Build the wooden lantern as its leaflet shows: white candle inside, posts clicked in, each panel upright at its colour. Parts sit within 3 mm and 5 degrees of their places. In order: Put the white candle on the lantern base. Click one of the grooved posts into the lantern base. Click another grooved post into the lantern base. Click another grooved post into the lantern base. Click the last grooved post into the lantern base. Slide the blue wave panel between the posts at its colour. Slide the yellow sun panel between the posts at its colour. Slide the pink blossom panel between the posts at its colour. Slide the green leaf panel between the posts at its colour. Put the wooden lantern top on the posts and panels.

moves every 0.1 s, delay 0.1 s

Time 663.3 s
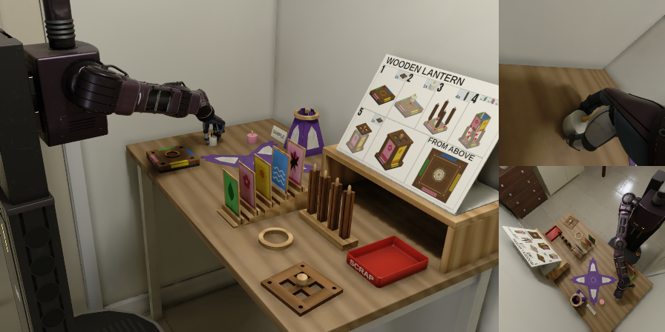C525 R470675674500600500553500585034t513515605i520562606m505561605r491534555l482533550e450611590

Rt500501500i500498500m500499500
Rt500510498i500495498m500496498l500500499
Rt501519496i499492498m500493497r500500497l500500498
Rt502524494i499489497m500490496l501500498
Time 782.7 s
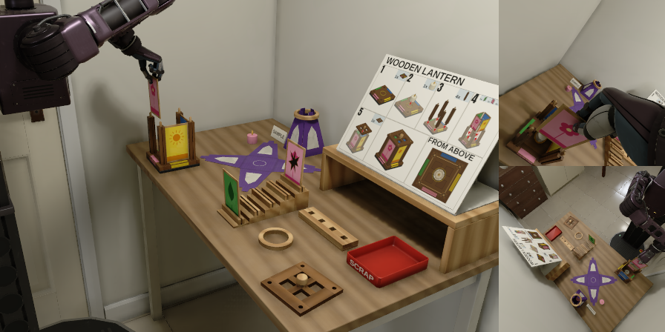C525 R428608630507600503588493547000t512533604i520544606m505544605r492533549l483532545e444537569

hold
hold
R499500500500501500500
R499500499501503501500e498498501
R499502499502504502500e498498501
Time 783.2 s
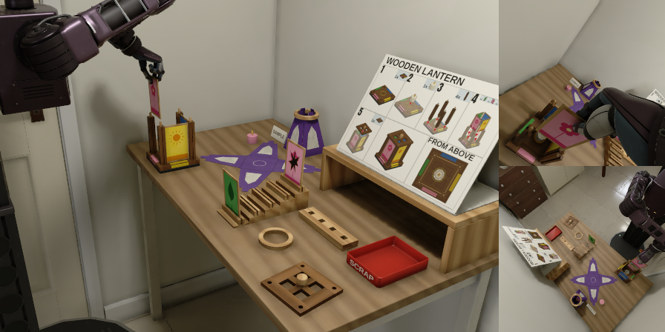C525 R428608629506600503589493545000t512533604i520544606m505544605r492533549l483532545e444537569

R499504499
R499505500
R499505500
R499505500
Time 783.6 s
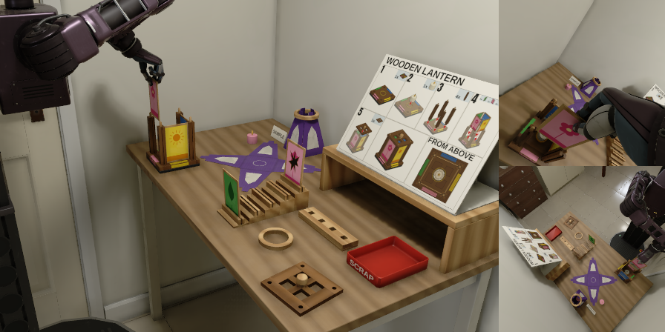C525 R428610629505600505590494543000t512533604i520544606m505544605r492533549l483532545e443537570

R499505500
R499505500
R499505500
R499505499
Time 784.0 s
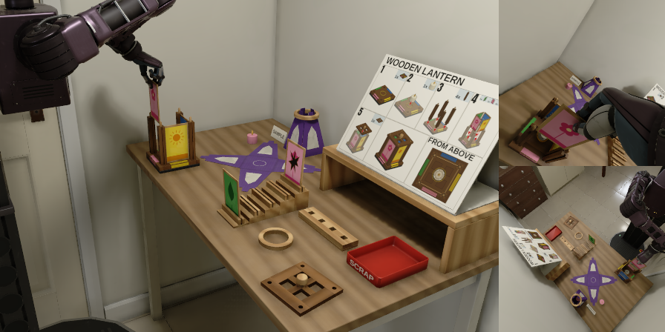C525 R428612629505600505590494543000t512533604i520544606m505544605r492533549l483532545e443538570

R499505499e502507501
R499505500e502508501
R500505500
R500504500
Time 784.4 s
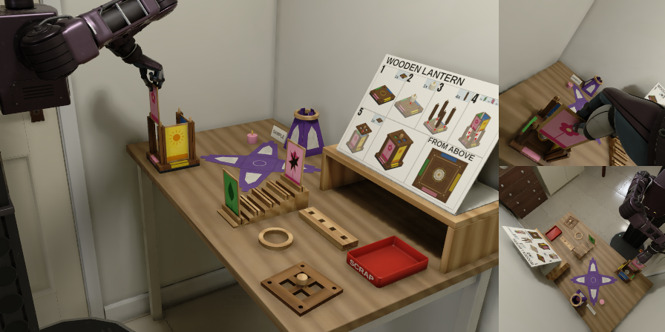C525 R428614629505600505590494543000t512533604i520544606m505544605r492533549l483532545e444541571

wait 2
R499500499
hold
R499501500
R499506500
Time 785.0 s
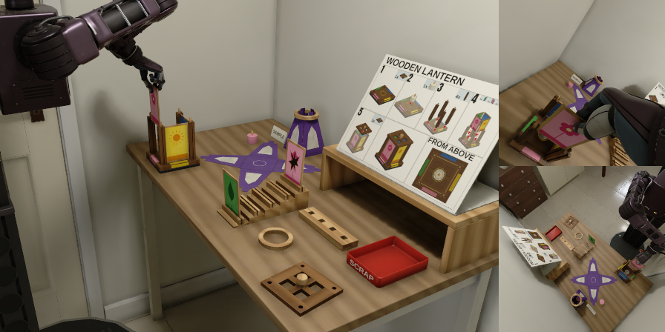C525 R428615629505600505590494543000t512533604i520544606m505544605r492533549l483532545e444542571

R499513500
R499521500e502519504
R499527500e502525505
R500531500e501527505
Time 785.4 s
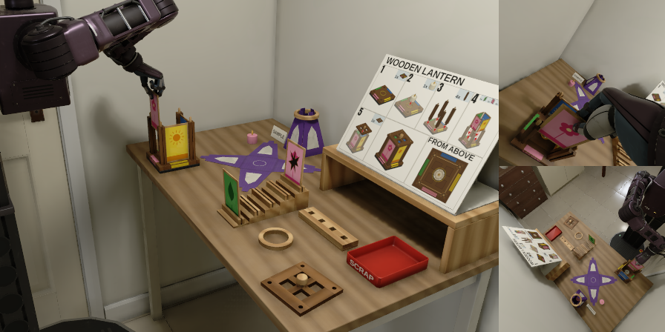C525 R428623629505600504590494543000t512533604i520544606m505544605r492533549l483532545e444549572

R500532500e500527504
R499532499e500529503
R499531499e500529502
R499528499
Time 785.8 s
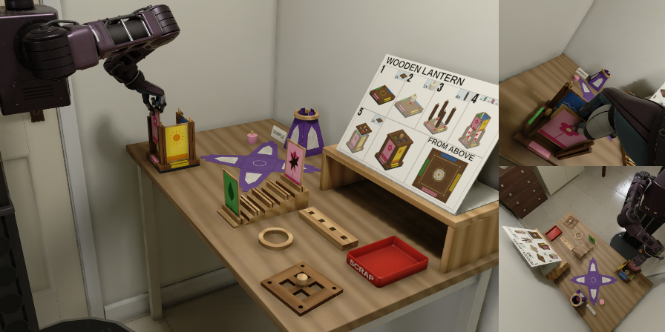C525 R428637629505600504590494543000t512533604i520544606m505544605r492533549l483532545e445560574

R499524500e499524500
R499518500e500521499
R499513500e500516498
R499507499
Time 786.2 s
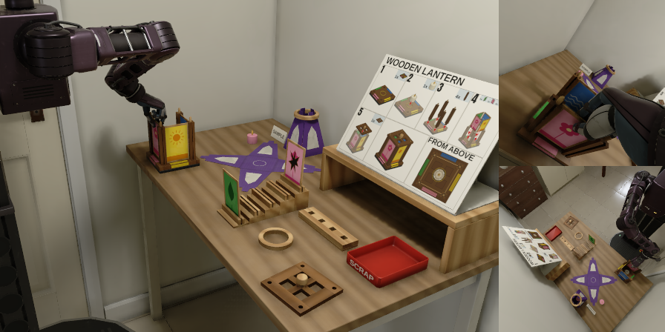C525 R428645629505600504590494543000t512533604i520544606m505544605r492533549l483532545e444567574

hold
R499501499
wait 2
Rt501509497i499496499m500496498l499500500
Rt500501500i500501500m500499500l500500501
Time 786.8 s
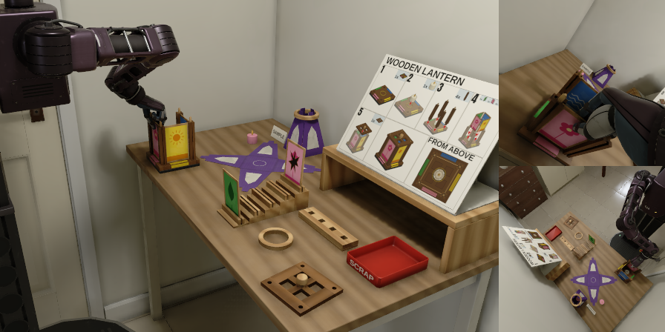C525 R428645629505600505590493543000t512533605i520544606m506545605r492533549l482532545e444569573

Rt500498500i500502500m500502500l501500500
Rt500496500i500505501m500504500l501500500
Rt500492500i499512500m500509500r500500501l500500501
Rt500492500i500514500m500507500r500500503l500500503
Rt501497500i500509498l500500502
Ri500501499m500501500
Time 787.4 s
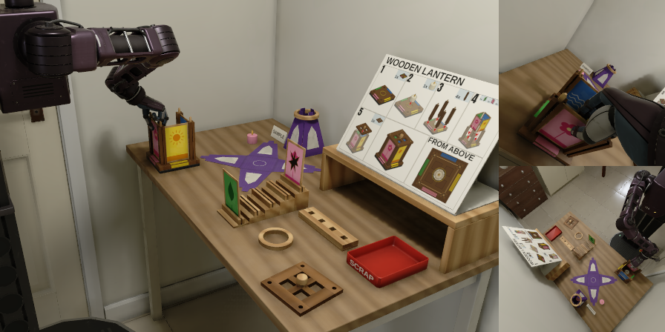C525 R428646629505600505590494543013t512526605i520552607m506552605r492533550l483532546e444569573

Rr500500502l500500501
Rt500501500
hold
Rr500500502l500501501
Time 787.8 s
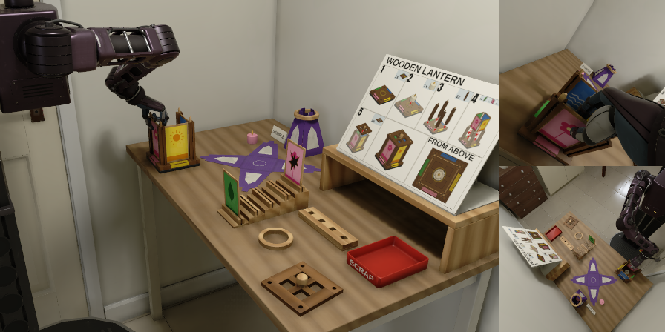C525 R428646629505600505590494543014t513526605i519553606m506553605r492533554l482532549e444569573

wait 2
R499489500t500493500i500506500m500506500r499501501l500500501e501490501
R500478498l500500501e502478501
R505469491498500499500
R512467481496500499500t500498500e511463490
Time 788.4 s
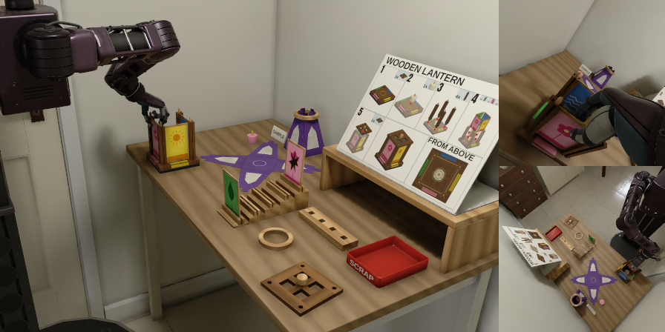C525 R428640628505600504590493543025t513521605i520558606m506558605r491534555l482533550e446562573

R521476469495499499500e518466481
R527487460495499499500
R530496455494499498500
R529500455494499498500
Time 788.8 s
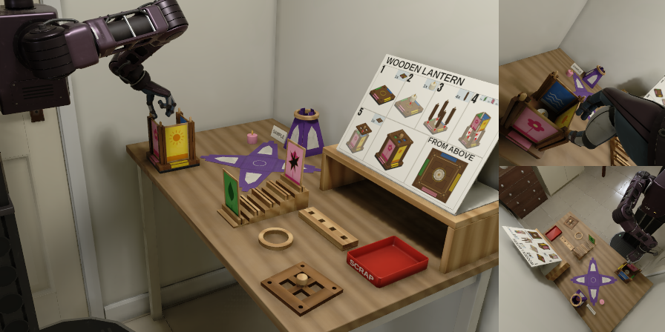C525 R437632617507600499589494544027t513519605i520559606m506559605r491534556l482533550e452552566

R529503455493500499500e516481474
R529504456494500499500e513481475
R529504456494500498500
R528505456494499498500
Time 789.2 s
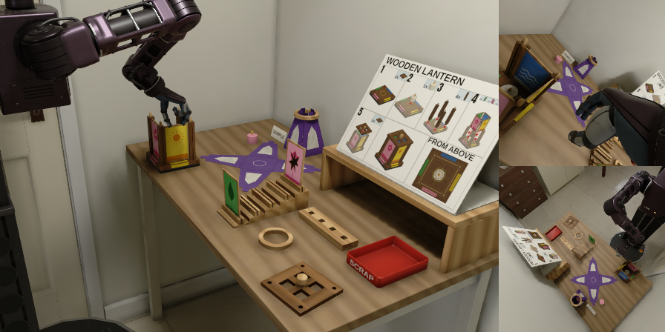C525 R450632599509599491589496546027t513520605i520559606m506559605r491534556l482533550e460545555

R529506456494499498500
R529506456494499498500
R529506456494500498500
R528506456494500498500
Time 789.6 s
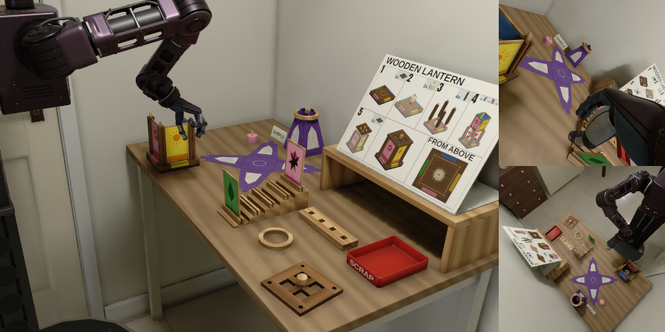C525 R465635578513598482588497547027t513520605i520559606m506559605r491534556l482533550e469543537

R528506456494499498500e511503458
R528506456494499498500e511511449
R528506457494499498500e509516442
R526506459494499498500e504517446
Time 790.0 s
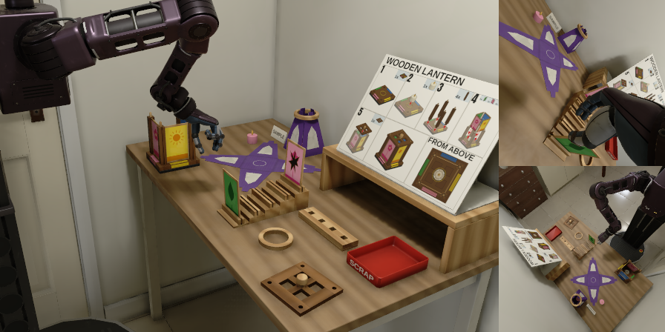C525 R477637562515596475588498548027t513520605i520559606m506559605r491534556l482533550e473544523

R523505465495500498500e500514455
R518504472496500499500e498510462
R513502481497500499500e497511471
R509501487e497510477
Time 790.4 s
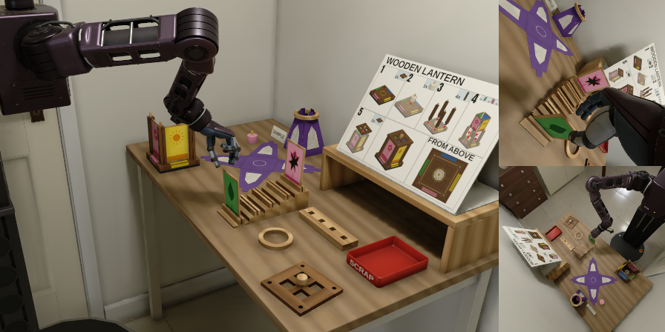C525 R489640546517593468587500549027t513520605i520559606m506559605r491534556l482533550e474551501

R504501493e498506487
Re499503495
hold
hold
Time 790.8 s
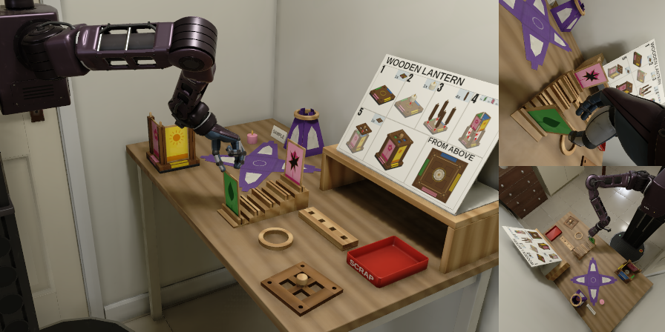C525 R491640543518593468587500549027t513520605i520559606m506559605r491534556l482533550e474553497

hold
hold
hold
R499499501
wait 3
R499505502500499499500t500506500i500494500m500495500
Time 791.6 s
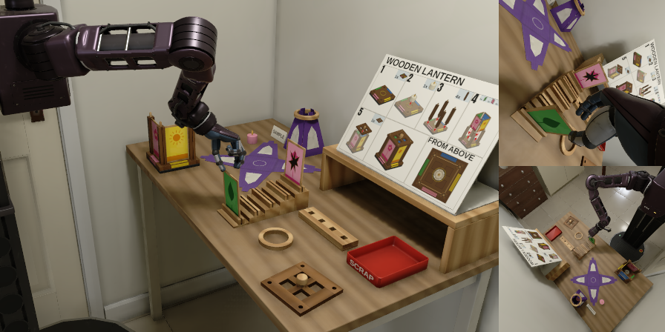C525 R490640544518593468587500549027t513520605i520559606m506559605r491534556l482533550e474553497

R499512502e501514500
R499517502499499500500t500506500i500494500m500495500e501521498
R499519501t500505500i500494500m500495500e501523496
R499517500t500505500i500494500m500495500e499519497
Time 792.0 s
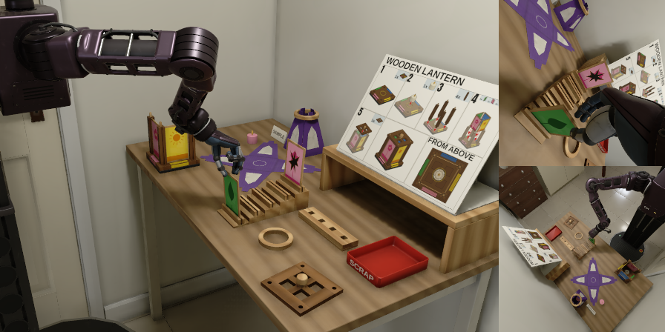C525 R491646544519593467587500550014t513526605i520552606m506553605r491534556l482533550e474560497

R499512500t500505500i500494500m500495500e499515498
R499506501t500505500i500493500m500494500
Rt500505500i500493500m500494500
Rt500505500m500494500
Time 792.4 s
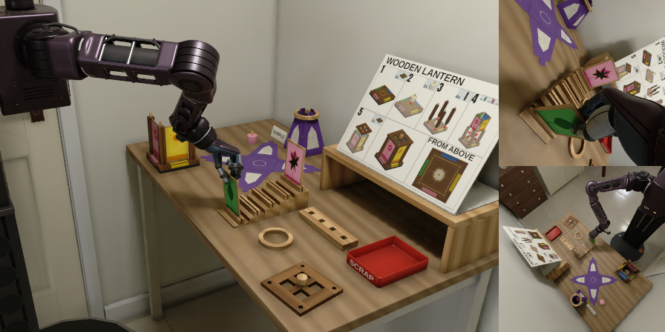C525 R491650544519593467587500550003t513531605i520546606m506547606r491534556l482533550e474564497

Rt500504499m499499499
Rt501511496i499494498m499497498r500500498l500500499
Rt502518492i498492497m499495496l501500498
Rt502520491i497491496m500494496r500500497
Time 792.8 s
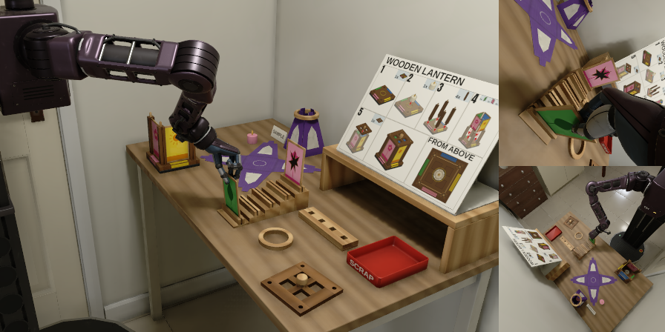C525 R491650544519593467587500550000t513532605i520543606m505544604r491534554l482533549e474564497

Rt502520492i497489496m500493497l501500498
R499499500r500500498l501500498
Rr500500498
Rr500500498l500500498
Ri497494498l501499499
hold
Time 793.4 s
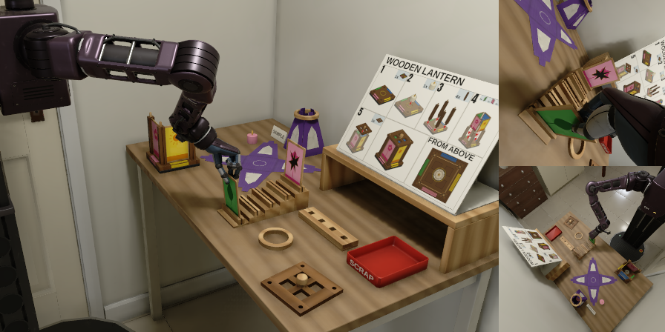C525 R491650544519593467587500550000t513532605i521542606m506542604r492534551l482533546e474564497

hold
Ri498492497
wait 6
R499489501
R498478503500499500500
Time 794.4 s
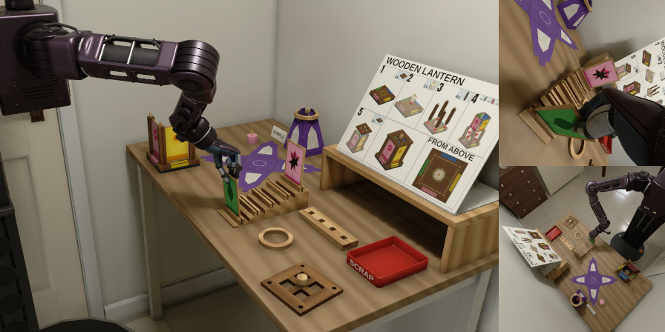C525 R491650544519593467587500550000t513533605i521544606m506543605r492533551l483532546e474563496

R492470511500494500500
R486468522500488499500
R481470533501484499500
R478474539501482500500
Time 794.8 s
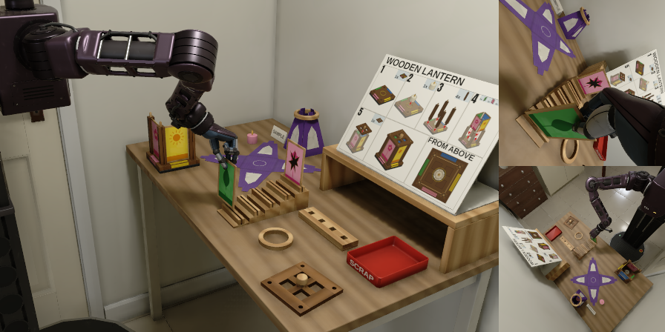C525 R487637550523593470580499560000t513533605i521544606m506544605r492533551l483532546e474556497

R477477542500481500500
R476479543500482499500
R476480543501482499500e501484531
R475480543501481500500
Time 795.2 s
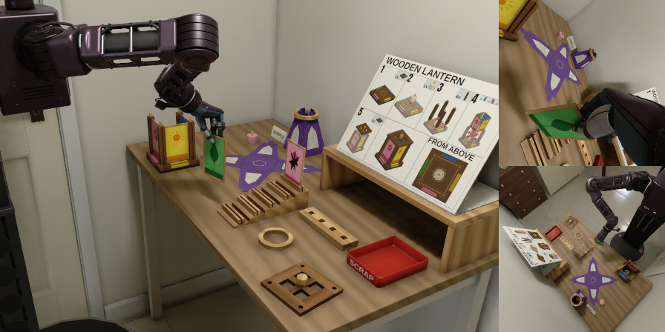C525 R478629565530592477564499577000t513533605i521544606m506544605r492533551l483532546e475551506

R475481543500482500500
R476482544501482500500
R476483543501482500500
R476482543501481500500
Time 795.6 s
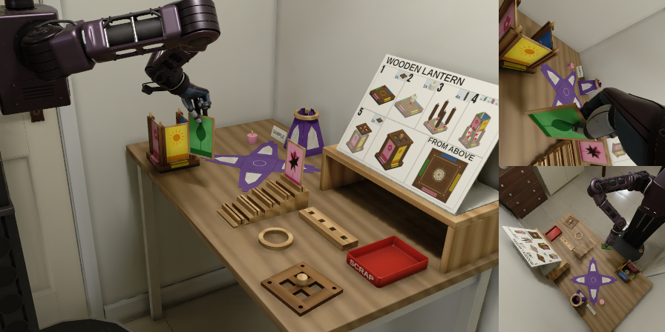C525 R467620586536593487539498592000t513533605i521544606m506544605r492533551l483532546e473544522

R476482544501481499500
R475482544501481500500
R475482543501482500500
R476482543501482500500e488485527
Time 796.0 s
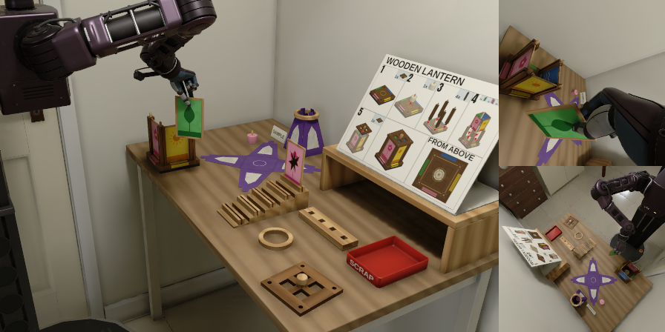C525 R456613604538593498512497599000t513533605i521544606m506544605r492533551l483532546e469538534

R476483543501482500500e487487527
R476484544501481500500e490498525
R475485545501481500500e490502525
R476487545501482500500e486498528
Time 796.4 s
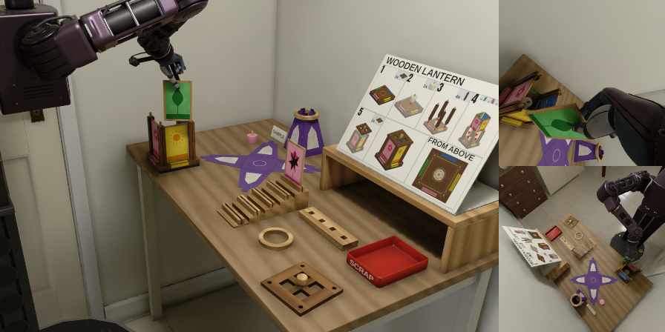C525 R447607619537592508489496599000t513533605i521544606m506544605r492533551l483532546e465535542

R476490543502482500500e483496529
R477494541502483500500
R481501535501485500500e486506526
R486507528501488500500e493517520
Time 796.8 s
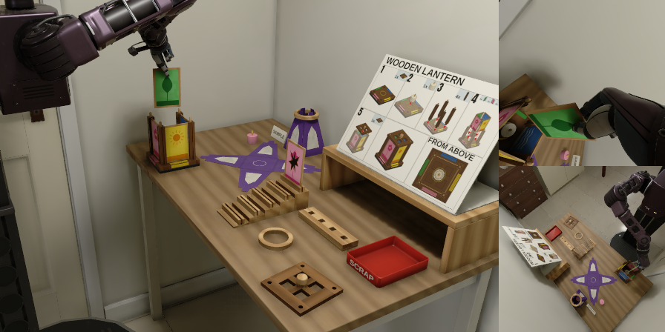C525 R435603639533592519462495592000t513533605i521544606m506544605r492533551l483532546e456535557

R491512517501491501500e501523511
R495512507501494500500e504521505
R499507501e503510501
Re501503500
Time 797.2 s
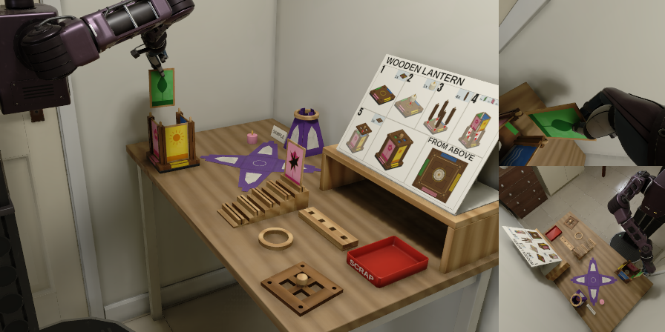C525 R432607646530592523451494587000t513533605i521544606m506544605r492533551l483532546e456542560

R499500500500500500500
R498500500
hold
hold
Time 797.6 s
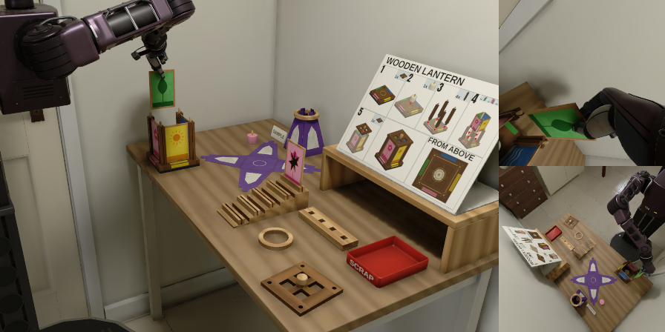C525 R432608646531592524451494587000t513533605i521544606m506544605r492533551l483532546e456542560

hold
hold
hold
R499500499
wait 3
R499500500500500499500
R500501501500501497500e501504500
